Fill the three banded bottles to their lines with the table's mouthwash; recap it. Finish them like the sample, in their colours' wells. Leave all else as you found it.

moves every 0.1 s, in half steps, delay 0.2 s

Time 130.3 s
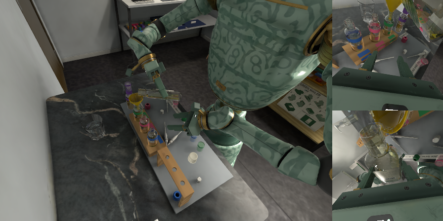C547 R506608366545564438497571571071e497587469 L515633358422551535540499591056e597581282

R500478500499500478500e501502494
R500484500500500484500
R500486500498500486500
R498488500499500488500
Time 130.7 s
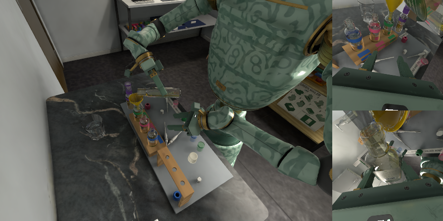C547 R506604366553557438507571570071e497587468 L515633358422551535540499591056e597581282

R500492500499500492500
hold
R502498500500500498500
hold
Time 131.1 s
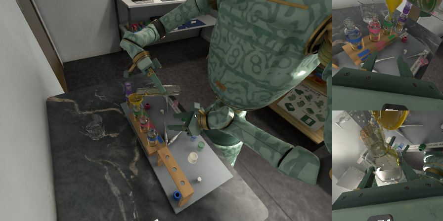C547 R506602365557553437512571570071e496587468 L515633358422551535540499591056e597581282

R502506502501500506500
R502512502502500514500
R502514502500500518500
R502514500500500520500
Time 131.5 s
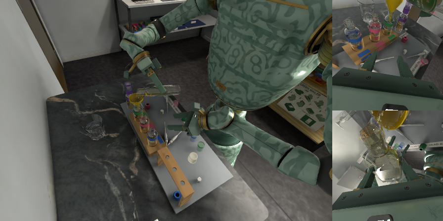C547 R506603366556554437510571570071e496587468 L515633358422551535541499591056e597581282

R502512500500500516500
R502508500499500512500
R502508502501500508500
R500504502501500506500
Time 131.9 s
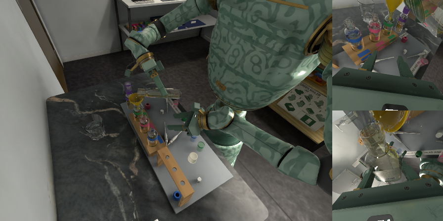C547 R506606365549561437501571570071e497587469 L515633358422551535541499591056e597581282

hold
R500500500
hold
hold
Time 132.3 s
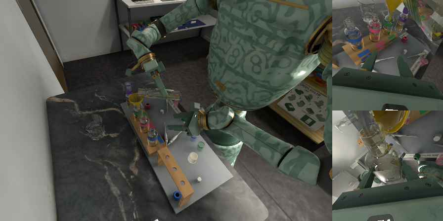C547 R506607366547563438498571570071e497587469 L515633358422551535540499591056e597581282

hold
hold
hold
hold
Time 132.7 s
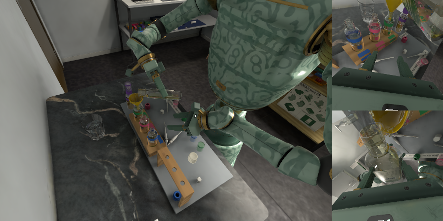C547 R506607366547563438498571570071e497587469 L515633358422551535540499591056e597581282

hold
hold
hold
hold
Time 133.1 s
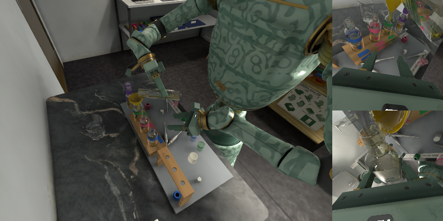C547 R506607366547563438498571570071e497587469 L515633358422551535540499591056e597581282

hold
hold
hold
hold
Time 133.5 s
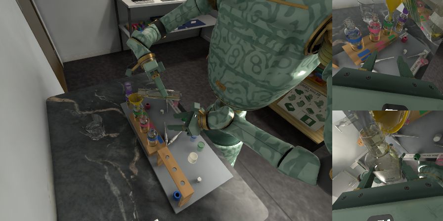C547 R506607366547563438498571570071e497587469 L515633358422551535540499591056e597581282

hold
R502494496493496513500 L508504485498496486496
R503492490485492526500 L519508470499494472500
R505494487483490530500 L524510463496492464500e475442475
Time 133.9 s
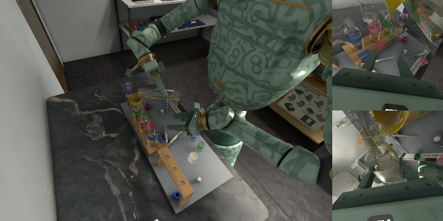C547 R506607365546563438497571570071e497587469 L515633358422552535540499592056e596579282

R504500485483490530500 L524510463496492464500e471442479
R505506487484490532500 L524510463494492464500
R505508487484490532500 L526508461494490462500
R505506487486492532500 L528506463494490462500
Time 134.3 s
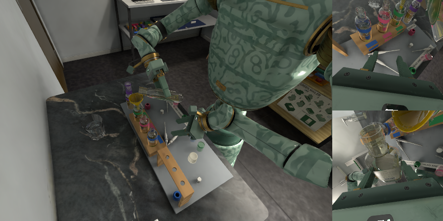C547 R507607362536565433476576560071e499590468 L520636350436571529534492594052e592568277

R503508488486492532500 L528508463494490464500
R505508487486490532500 L526508463492490465500
R505508487488490532500e520520496 L526506461492488465500e468452502
R503508488490490531500e520520496 L526506461490488465500
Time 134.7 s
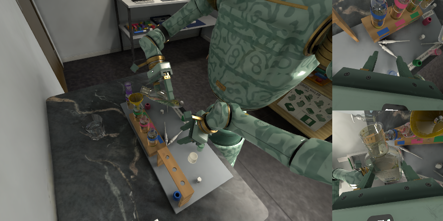C547 R507609360525565428453573549071e502594468 L525638341455587521524489596052e587558276

R503508490490490533500 L526506461490488465500
R505508489490490533500 L528504463490488465500
R505508487490490533500 L528504461488488465500
R503508488490490533500 L526504463486488467500
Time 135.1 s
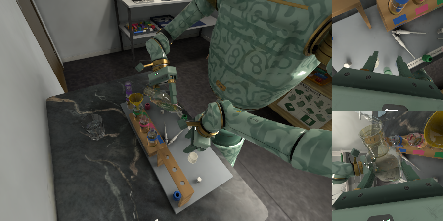C547 R508611357515564424433563539071e506598467 L531639333477597511513492599052e582549276

R503506490490492533500 L524504467488488469500
R505506489490492533500 L516500480492492481500
R505508489492492533500
R505508489494492533500
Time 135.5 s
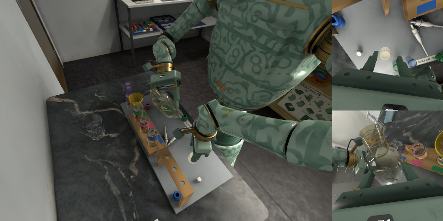C547 R508613354505561421416546530071e510601467 L536640325499600502503498600052e577545278

R503508490494492533500
R503506488494492535500
R505506487494492535500 L500500500
R505506489494492535500
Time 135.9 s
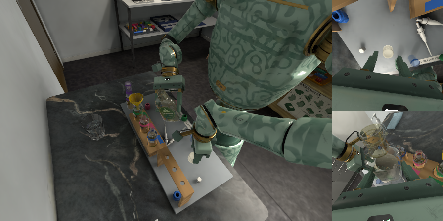C547 R509615352495557418406524523071e513603466 L536640325500600501503499600052e576545278

R503506492496494533500
R503504494498496520500
R502502498499498506500
hold
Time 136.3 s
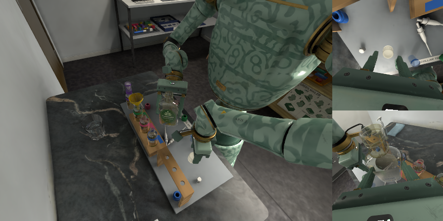C547 R510616349486552416402501517071e516605466 L536640325500600501503499600052e577545278

hold
hold
hold
hold
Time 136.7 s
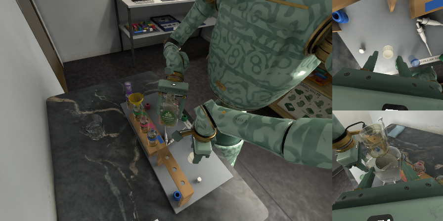C547 R510616349486551415401500517071e516605466 L536640325500600501503499600052e577545278

hold
hold
L500518502
L500536502
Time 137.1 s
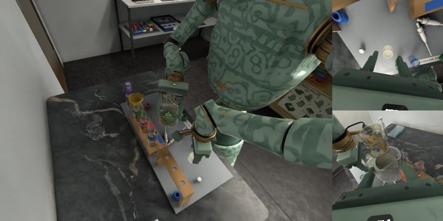C547 R510616349486551415401500517071e516605466 L536640325500600501503499600052e577545278

L500538502
L500530502
L502518502
L500508500
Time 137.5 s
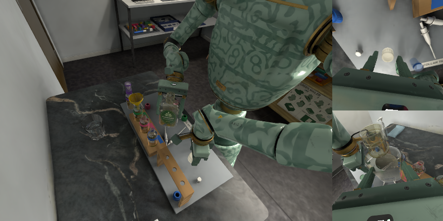C547 R510616349486551415401500517071e516605466 L536647325500600501503499600052e575550280

hold
hold
L502498500500500500472
hold
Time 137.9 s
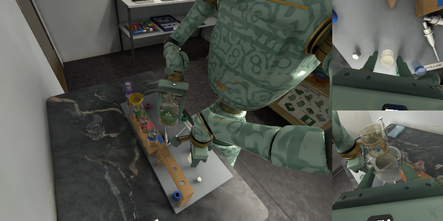C547 R510616349486551415401500517071e516605466 L536649325500600501503499600052e575551280

hold
L500500502
L500494502
L500470500500498500500
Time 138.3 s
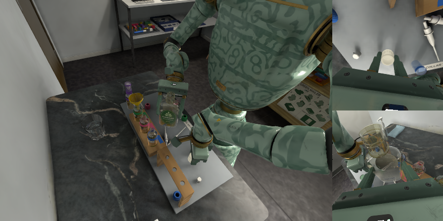C547 R510616349486551415401500517071e516605466 L536648325500600501503499600033e575551280

L500440500500494500500
L500412502500484500500
L502394500500474500500
L500388502502470498500
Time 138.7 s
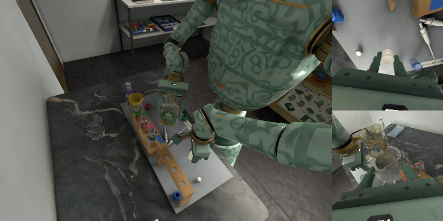C547 R510616349486551415401500517071e516605466 L536640325500600501499499600033e577543278

L497390506502468498500
L484392518500468498500
L473398529500468498500e479418525
L461408543500470500500e464422540
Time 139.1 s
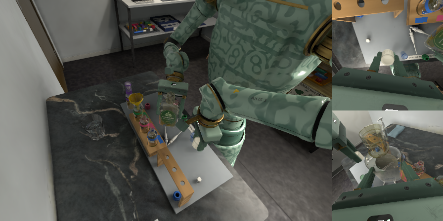C547 R510616349486551415401500517071e516605466 L536616326500600501477499597033e580528278

L450416554500470500500e455436547
L447420560500470500500
L445424561500468500500
L445426561500468500500
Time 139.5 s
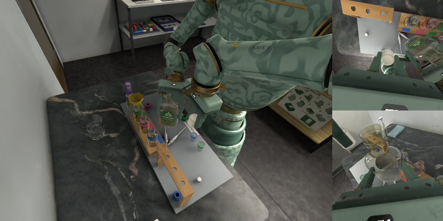C547 R510616349486551415401500517071e516605466 L527597335500600500455500589033e571512288

L447428560502470500500
L455440549502476500500
L466454538500482502500
R502498500 L482474520500490502500
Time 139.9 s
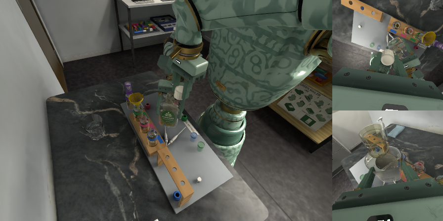C547 R510616349486551415401500517071e516605466 L515581348501600500436500577033e563502301

L495492507
hold
hold
hold
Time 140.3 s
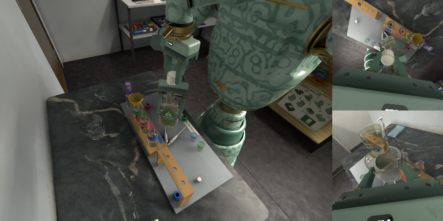C547 R510616349486551415401500517071e516605466 L511577352500600500431500572033e562500304

L500510502
L500522500
L502536500
L502542500
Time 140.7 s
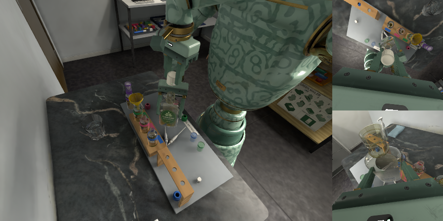C547 R510616349486551415401500517071e516605466 L511578352500600500431500573033e561502304

L500544502
L500540502
L502534500
L502528500
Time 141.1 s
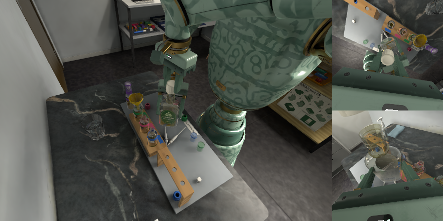C547 R510616349486551415401500517071e516605466 L511588352500600500431500573033e558506303

L502526500
L500524500
L500514502
hold
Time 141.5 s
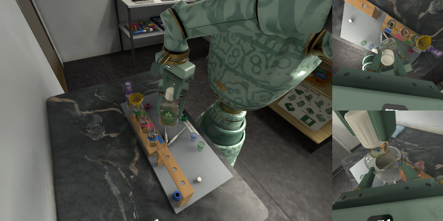C547 R510616349486551415401500517071e516605466 L512594352500600501431500573033e557510303

L502500500498500500500
hold
L500502500500508500500
L500502500498544500500
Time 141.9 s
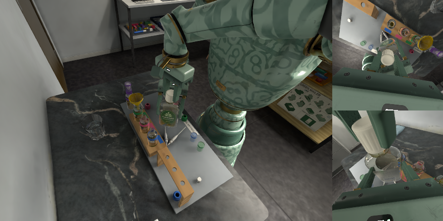C547 R510616349486551415401500517071e516606466 L512595352500600500431500573033e557510303

L500502500498584500500
L502502500500606500500
L502502498500610500500
L502504498498610500500
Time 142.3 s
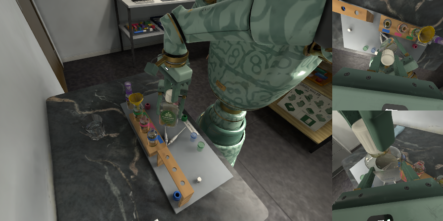C547 R510616349486551415401501517071e516606466 L511595352500600500466500594033e556516300

L500504500498610500500
L500504500498610500500
L502504498498610500500
L502504498498610500500
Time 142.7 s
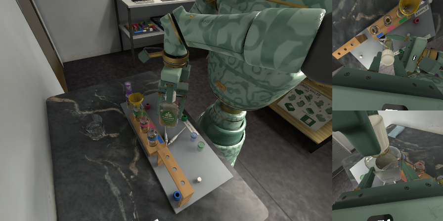C547 R510616349486551415401501517071e516606466 L511595352500600501545499589033e556525297

L502504498498610500500
L500504500498610500500
L502504498498610500500
L502504498498608500500
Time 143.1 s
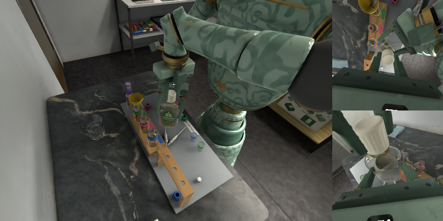C547 R510616349486551415401500517071e516606466 L512595352501600501596499529033e556533295

L502504498498608502500
L502504500498610502500
L502504500498610500500
L502504498498610500500
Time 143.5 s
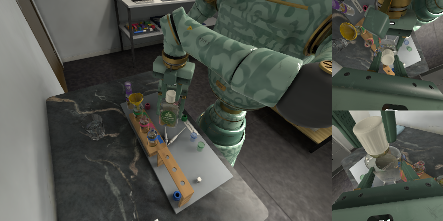C547 R510616349486551415401500517071e516606466 L511595352500600501587500451033e556541294

L502506498498610500500e500546504
L502506498498610500500
L502504498498610500500
L502504498498610500500
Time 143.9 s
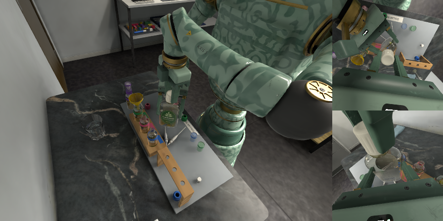C547 R510617349486551415401500517071e516606466 L511595352500600501525501403033e556549295

L502506498498610500500
L502506498498610500500e501544512
L502504498498604500500
L502504498498566500500
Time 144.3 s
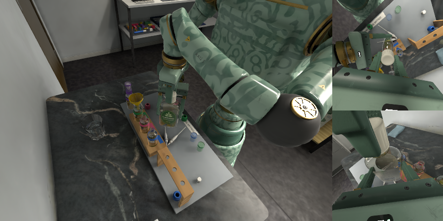C547 R510617349486551415401500517071e516606466 L511595352500600501447501415033e556557297

L502504498498518500513
L502504498498460500500
L502502498498416500500
L500498500498396500500e499466490
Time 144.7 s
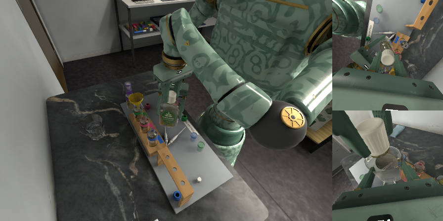C547 R510616349486551415401500517071e516605466 L511596352501600501422501438046e556559298

L500498500498394500500
L500498500500394500500
L500498500500394500500
L502498500500392500500
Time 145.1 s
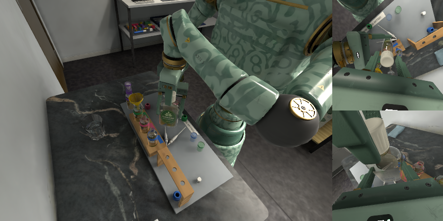C547 R510616349486551415401500517071e516605466 L511596352500600500486500401046e556551296

L502498500500392502500e500468496
L500498500500394502500
L500498502500394500500
L500498502500394500500
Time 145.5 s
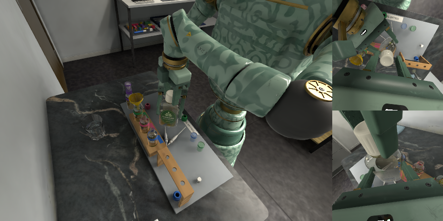C547 R510616349486551415401500517071e516606466 L512596352500600500562500421046e556543294

L502498502500394500500
L502498500500394500500
L500498500500394500500
L500498500500394500500
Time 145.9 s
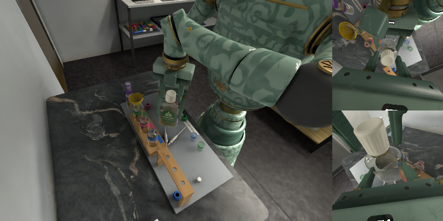C547 R510616349486551415401500517071e516606466 L512596352500600500599500489046e556534295

L500498502500394500500
L500498502500394500500
L500498502500392500500e501468508
L502498500500392500500
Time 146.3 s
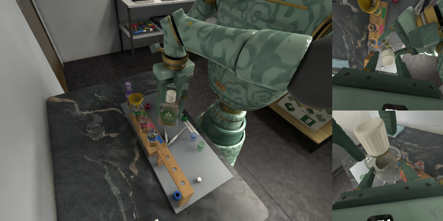C547 R510616349486551415401500517071e516606466 L511596352500600500578500563046e556526297

L502498500500394500500
L500498500500394502500
L500498502500394502500
L502498502502394500500
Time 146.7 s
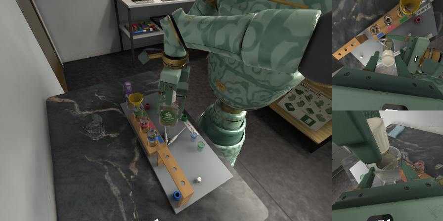C547 R510616349486551415401500517071e516605466 L511596352500600500508500600046e556518299

L502498502502394500500
L500498502500394500500
L500498502500394500500
L500498500500394500500
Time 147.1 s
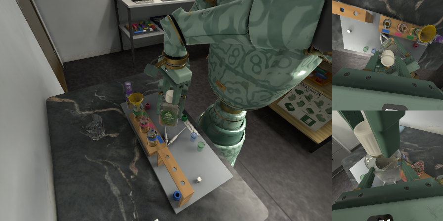C547 R510616349486551415401500517071e516605466 L512596352500600500435500576046e556510304

L502498500500400500500
L500498500500438500500
L500500500500486500483
L502500500500540500500
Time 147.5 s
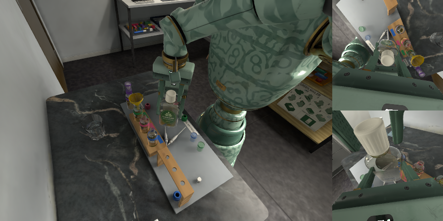C547 R510616349486551415401500517071e516605466 L512596352500600500401500512046e556503309

L502500500500580500500
L502500500500598500500
L500500500500602500500
L500500500500602500500
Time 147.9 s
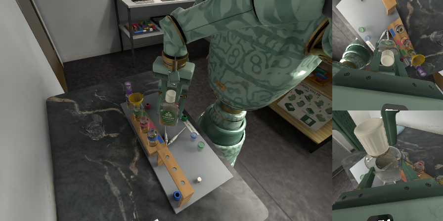C547 R510616349486551415401500517071e516605466 L512596352500600500411500546034e556508305

L502500500500602500500
L502502498500602500500
L502502498498600500500
L500500498498600500500
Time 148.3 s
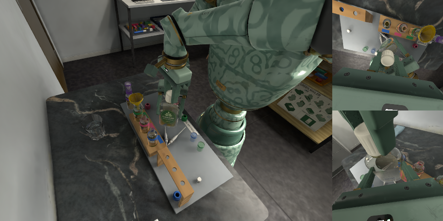C547 R510616349486551415401500517071e516605466 L511596352500600501468499595034e556517299

L502500500498602500500
L502500500498602500500
L502502498498600500500
L500502498498600500500
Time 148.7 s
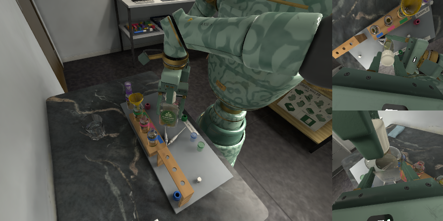C547 R510616349486551415401500517071e516605466 L511596352500600501542499591034e556525296

L500500498496602500500
L502500498496602500500
L502500500498594500500
R500498502500500500500 L500500498498558500500
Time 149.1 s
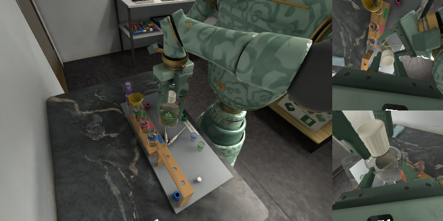C547 R510616349486551415401500517071e516605466 L511596352501600501593499537034e556533295

L500500498498522500500
hold
L502500500
L502500500498506500500
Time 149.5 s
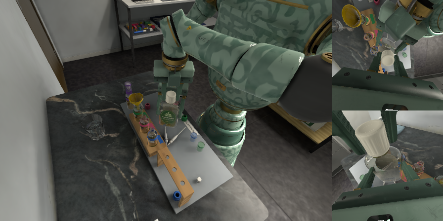C547 R510616349485552416401500517071e516605466 L511596352501600501600499502034e556535295

L502500500500544500500
L502500500500576500500
L502500500500560500500
hold
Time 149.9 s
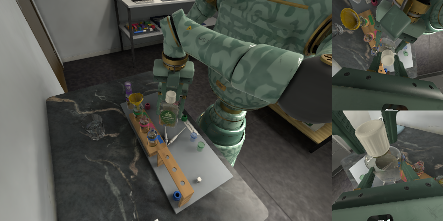C547 R509616349485552416402500518071e517606466 L511596352501600500598500482034e556538295

hold
hold
L504502504500548500500
L504502504500584498500
